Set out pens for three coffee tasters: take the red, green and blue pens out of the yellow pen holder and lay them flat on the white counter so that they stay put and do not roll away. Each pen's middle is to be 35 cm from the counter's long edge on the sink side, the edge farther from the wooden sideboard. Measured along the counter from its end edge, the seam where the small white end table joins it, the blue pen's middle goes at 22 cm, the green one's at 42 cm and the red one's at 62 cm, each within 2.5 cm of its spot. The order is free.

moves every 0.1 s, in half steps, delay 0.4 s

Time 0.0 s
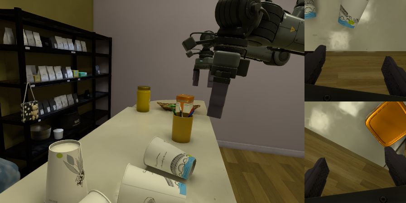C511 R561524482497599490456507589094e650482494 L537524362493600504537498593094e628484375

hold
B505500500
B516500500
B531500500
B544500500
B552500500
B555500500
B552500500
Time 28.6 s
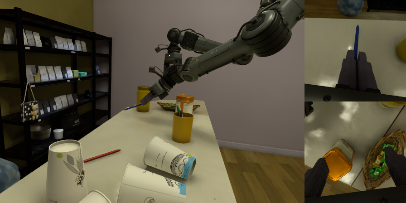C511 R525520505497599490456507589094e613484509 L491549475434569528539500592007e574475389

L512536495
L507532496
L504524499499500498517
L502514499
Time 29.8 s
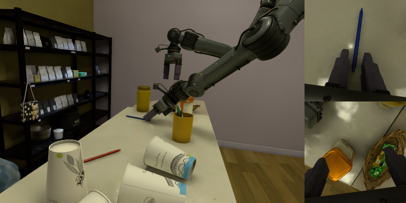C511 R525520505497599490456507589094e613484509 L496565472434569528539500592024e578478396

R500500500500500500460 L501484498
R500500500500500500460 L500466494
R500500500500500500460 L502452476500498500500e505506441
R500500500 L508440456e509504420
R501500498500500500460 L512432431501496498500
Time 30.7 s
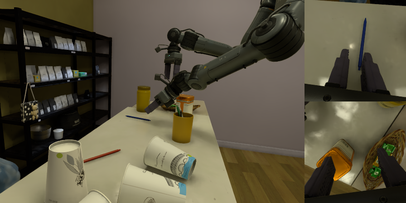C511 R525520505497599490456507589064e613483509 L497552465434570527538500592024e578478383

L517438399499486496540e533478416
L519442399499488496530e538476421
L518444401499488496500e539472426
L514450409499490498500e534470435
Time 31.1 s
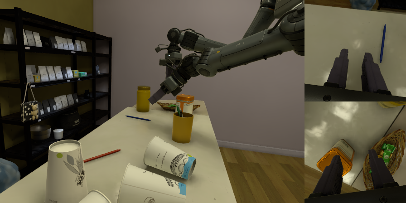C511 R525520505497599490456507589037e613483509 L501537445434572522531500595033e582475360

L512460425
L509474444
L506484462
L503492480499498498500
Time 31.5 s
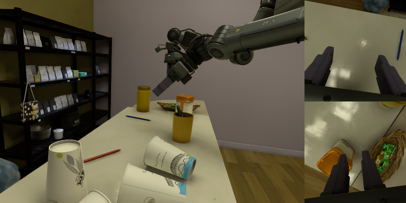C511 R525520505497599490456507589024e613483509 L505523423434574515522500598070e590469342

hold
L500500500500500500500
hold
hold
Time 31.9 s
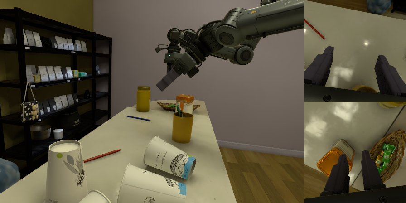C511 R525520505497599490456507589024e613483509 L507518411434574514521500598070e595463332

B500500501
B503499508
B507499522
L498500501 B512498538
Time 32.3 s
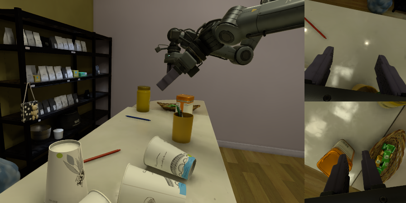C511 R525520505497599490456507589024e613483509 L507518411435574514521500598070e595463331

B516497551
B519497560
B521497565
B522497567
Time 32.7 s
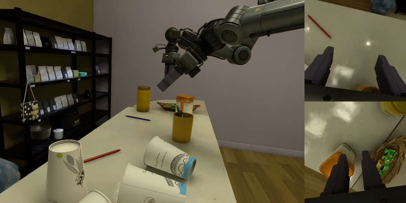C511 R520520500497599490452507587024e610483509 L507518406434574511516500599070e597463330

B521496566
B519497560
B516498551
B512498538
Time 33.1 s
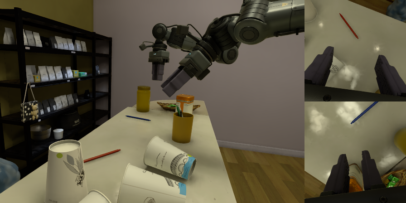C511 R504520478499599490436507577024e592483504 L509518383433574498497500600070e611463326

B507498523
hold
hold
hold
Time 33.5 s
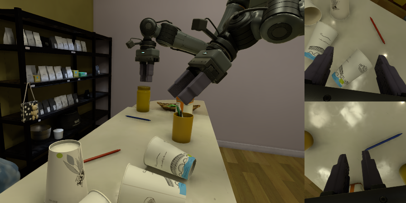C511 R493520455501599490424507564024e573483496 L514518363434574486480500598070e625463325

hold
hold
hold
R497500500502496501500
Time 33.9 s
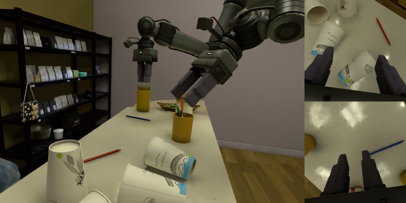C511 R492520453501599490422507562024e570483494 L515518360435574485477500597070e629463325

R493500499502490507500
R487498497504480511500
R482496493506468515500
R473494488508458522500
R470492483509448526500
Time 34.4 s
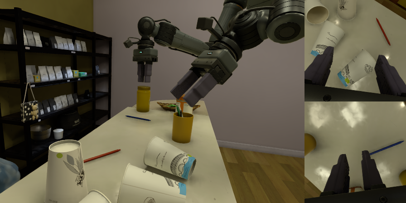C511 R491520452501600490421507561024e570483494 L515518360435574485477500597070e629463325

R465488476512438529500
R463484466516430534500
R465482457517422538500
R470480446520412541500
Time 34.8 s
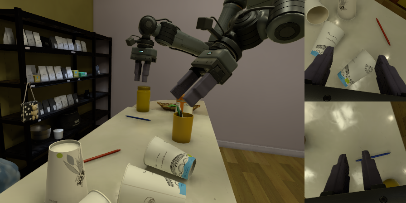C511 R487519451490599494409494541024e569484495 L515518360435574485477500597070e629463325

R476476432525404542500
R488474419528398545500e497500516
R502474408530394549500e499500517
R513472398531390553500e490498521
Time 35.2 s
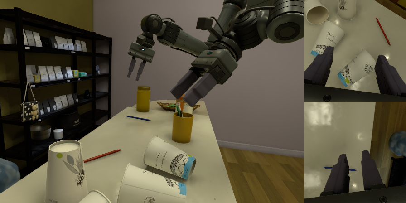C511 R479516444468595494406468487024e568484498 L515518360435574485477500597070e629463325

R514464394535386558500e473490522
R515462395541384563500e457478523
R523468404543384567500e444468526
R534482419543384567500e439464529
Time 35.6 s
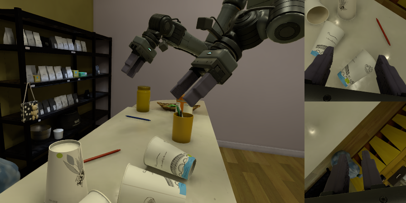C511 R477511426447582479459453422024e567483502 L515518360435574485477500597070e629463325

R547500438544386566500e439460529
R556518461544390563500e444456529
R563532485542392556500
R562542510537398549500
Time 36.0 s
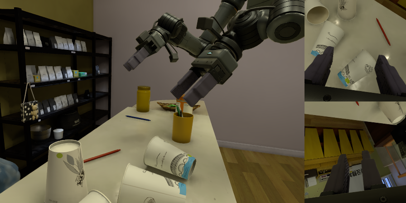C511 R481503403443565450555485418024e558479507 L515518360435574485477500597070e629463325

R557548532532404543500
R554552551530408536500
R548548567528416529500
R541542579523424522500
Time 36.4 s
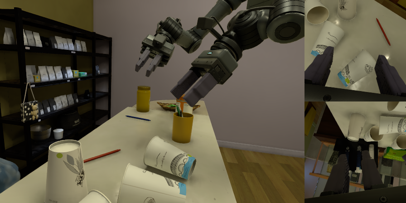C511 R493506393465563430591541491024e545469514 L515518360435574485477500597070e629463325

R534536584518432515500e469454524
R527530583515440510500e472456521
R521522581513448506500
R519514574510458503500
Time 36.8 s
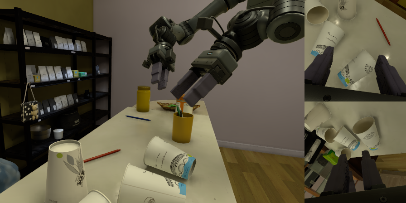C511 R506517404495573432557558558024e537459520 L515518360435574485477500597070e629463325

R512508563507466501500
R510506550506474500500
R506502536504482498500
R506502524503488500500
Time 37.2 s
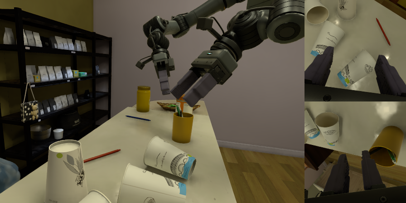C511 R513524422518581444518553583024e531451526 L515518360435574485477500597070e629463325

hold
hold
hold
hold
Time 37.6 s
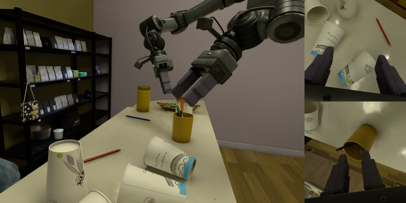C511 R515526434529583453500549587024e530447528 L515518360435574485477500597070e629463325

R507512495500498500500
R513526490
R521540481499494502500
R525550477496490505500
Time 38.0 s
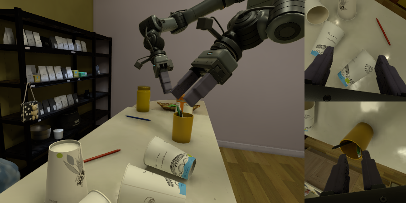C511 R516526435529584454497549587024e529446529 L515518360435574485477500597070e629463325

R523550475
R518544479499498502500
R511532483
R509522489
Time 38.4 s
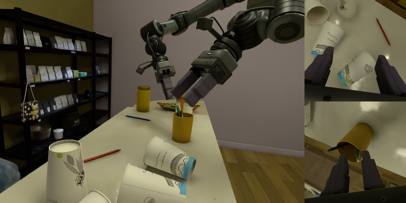C511 R519532432530584454494550587024e530449526 L515518360435574485477500597070e629463325

R505512494
R501504498
hold
hold
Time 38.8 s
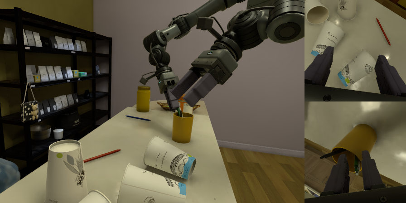C511 R523541427530583454491550586024e532453520 L515518360435574485477500597070e629463325

R500500500500500500476
hold
hold
hold
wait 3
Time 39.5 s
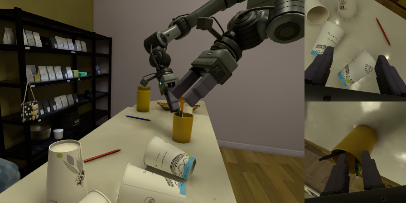C511 R523542427530584454491550586024e532454519 L515518360435574485477500597070e629463325

hold
R496492505
R494482510
R490472515
R489468517e489478519
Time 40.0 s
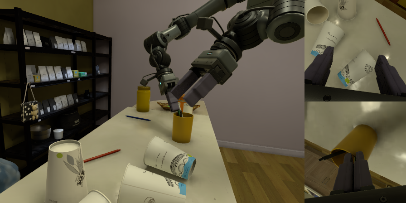C511 R523542427530584454491550586006e532454519 L515518360435574485477500597070e629463325

R489472517
R492480512
R498488506
hold
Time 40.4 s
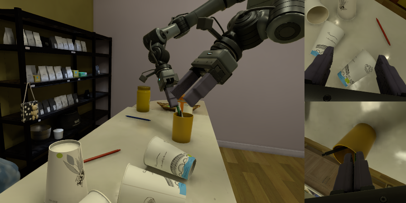C511 R521538429530584454491550586006e532452522 L515518360435574485477500597070e629463325

hold
hold
R486464520
R472428539
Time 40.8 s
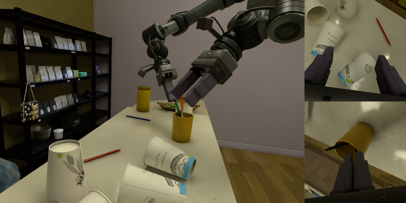C511 R520534432530584454491550586006e530449525 L515518360435574485477500597070e629463325

R457416542
R447424526497500503500
R427458496488498521500
R411498472479496540500
R416520466479498556500
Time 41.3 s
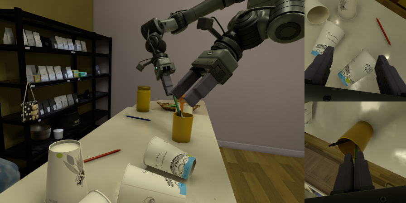C511 R517526436530584454491550586006e529445530 L515518360435574485477500597070e629463325

R426526469484500568500
R434528476493500573500
R437530478502502575500
R440536481513504574500
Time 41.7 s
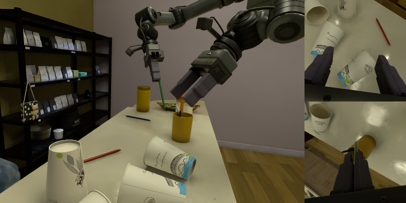C511 R501516436518583447481555581006e528440533 L515518360435574485477500597070e629463325

R448540485521506568500
R455544488524506555500
R465550492525506539500
R480546496516504524500
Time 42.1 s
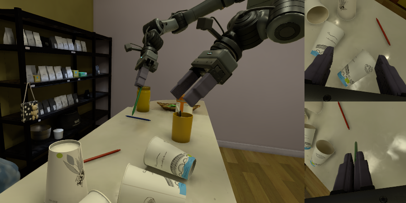C511 R486522430474578443454542578006e532446537 L515518360435574485477500597070e629463325

R491536498508502512500
R497520500
R500506500502500501500
hold
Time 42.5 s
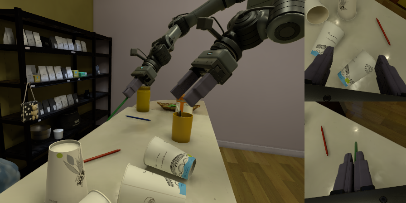C511 R475532428442569457446507584006e533452527 L515518360435574485477500597070e629463325

hold
R501512498
R504528501
R513542506
